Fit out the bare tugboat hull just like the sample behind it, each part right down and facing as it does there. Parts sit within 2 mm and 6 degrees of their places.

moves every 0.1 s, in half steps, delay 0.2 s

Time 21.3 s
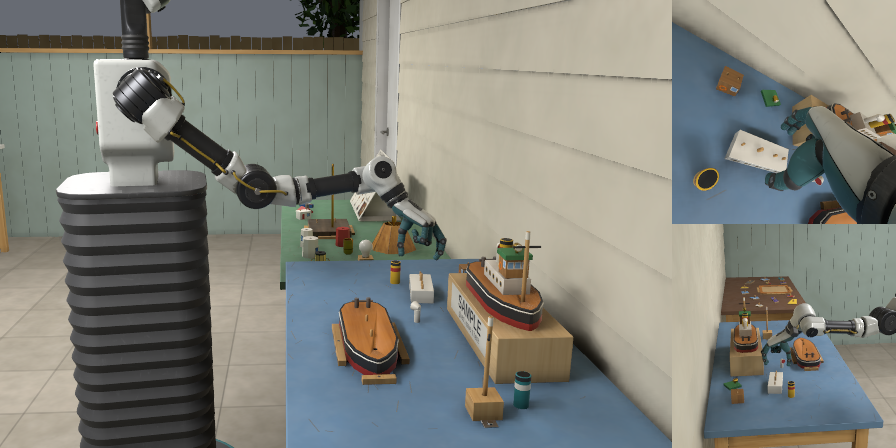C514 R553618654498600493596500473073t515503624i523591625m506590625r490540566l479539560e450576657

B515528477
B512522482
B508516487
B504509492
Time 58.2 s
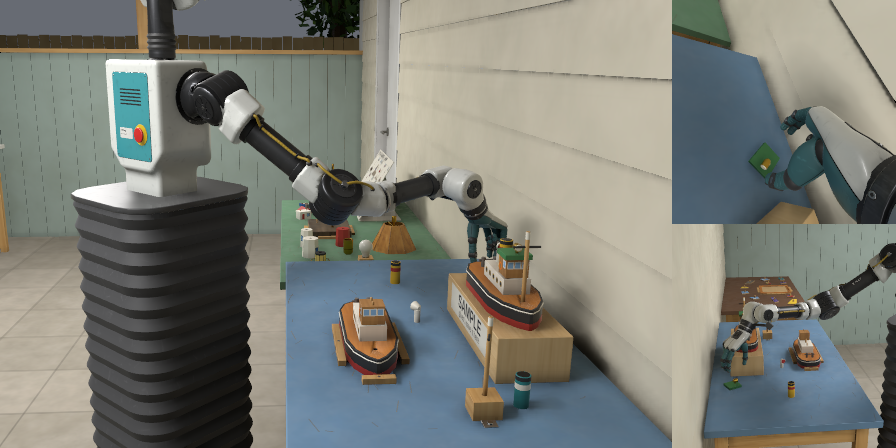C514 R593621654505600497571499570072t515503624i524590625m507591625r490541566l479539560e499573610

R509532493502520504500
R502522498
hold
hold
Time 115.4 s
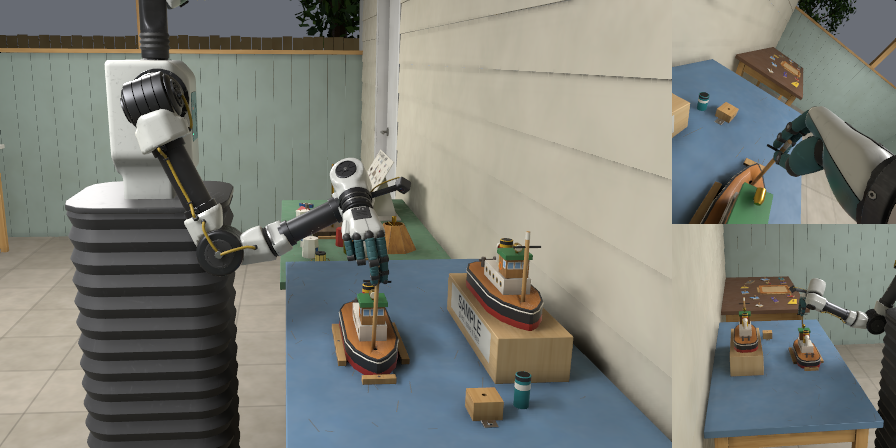C514 R520598547515595473506472404001t515536624i524553626m506552626r490542559l479541553e441598589

Rm500496498
hold
R498496502500500498500
R496496504497492494500
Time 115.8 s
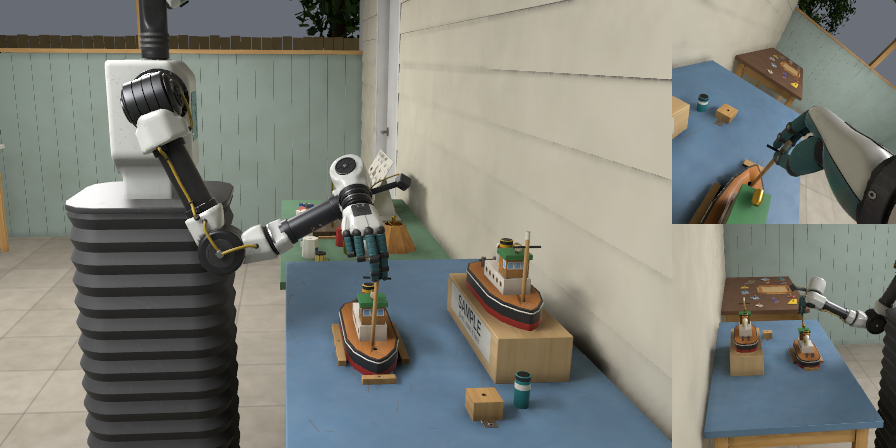C514 R520597547515595473506472404001t515536624i524552625m506552626r490542560l478541554e442597589

R494498505495486490500
R494498505497490492500
R496496502500496496500
R498496502
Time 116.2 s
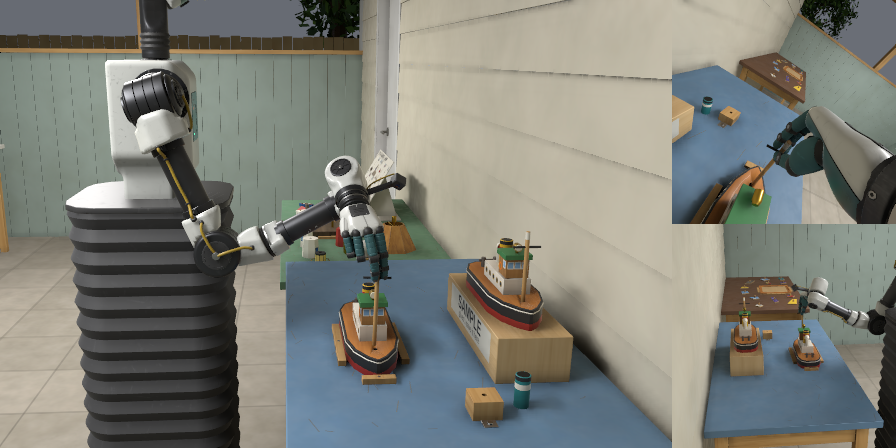C514 R520597547518594472509470405001t515536624i524552625m506552626r490542560l478541554e438599589

hold
hold
hold
R498498502
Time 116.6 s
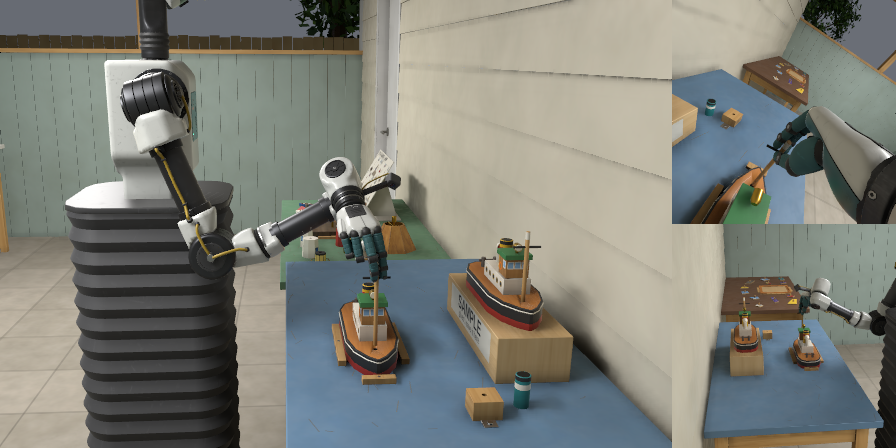C514 R519597547522594472511470405001t515536624i524552625m506552626r490542560l478541554e437599589

R500498502
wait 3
R498502502
R496506504
R496508504
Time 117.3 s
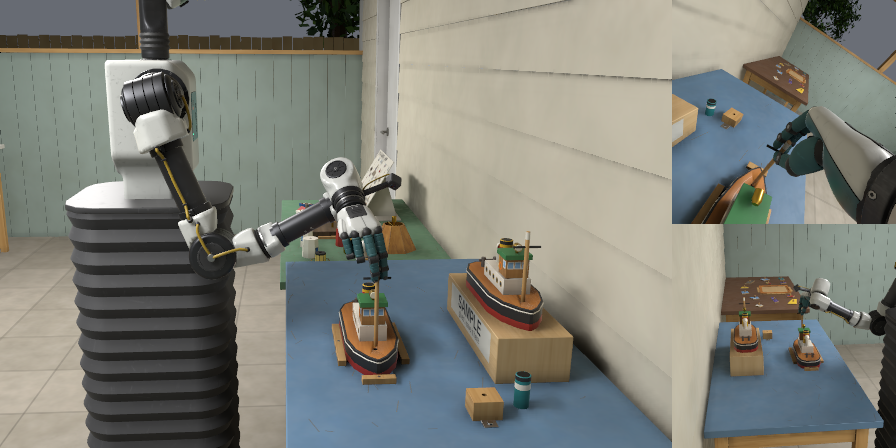C514 R520597547522594472511470405001t515536624i524552625m506552626r490542560l478541554e437599589

R498506502
R498506502
R498506502
hold
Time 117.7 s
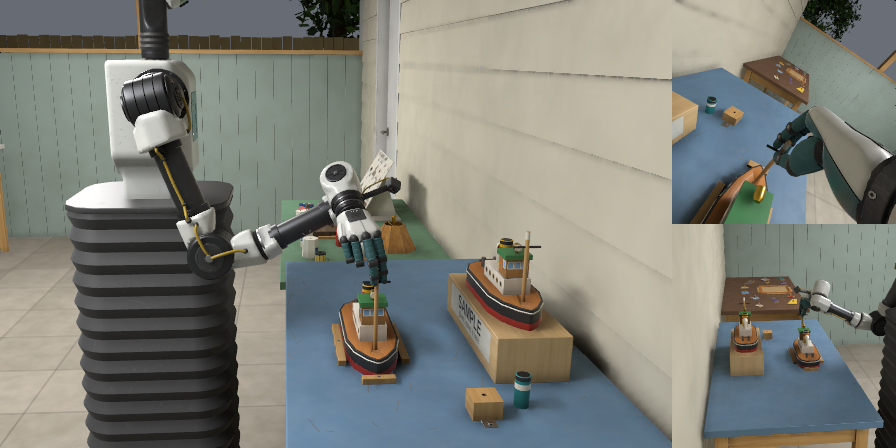C514 R520599547522594472511470405001t515536624i524552625m506552626r490542560l478541554e436600589

hold
hold
R500502502
R500508500500502500500
R498512500
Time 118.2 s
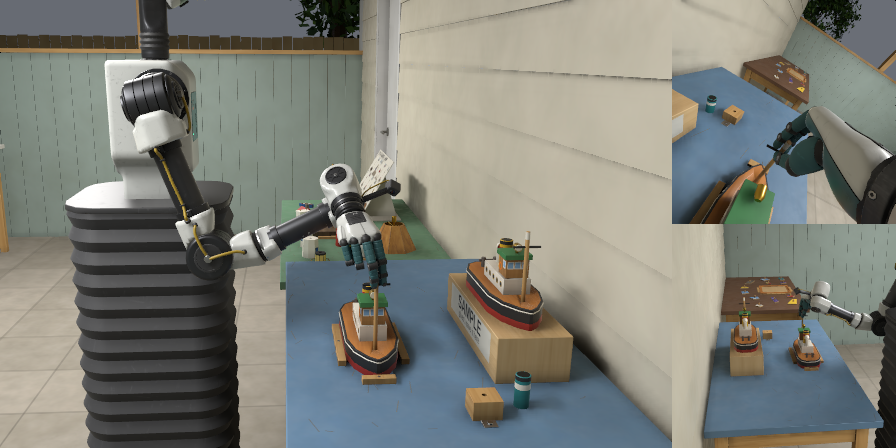C514 R519600547522594472511470405001t515536624i524552625m506552626r490542560l478541554e435600589

R498512500500502500500
R498510502500504500500
R498510502
R500510502500502500500
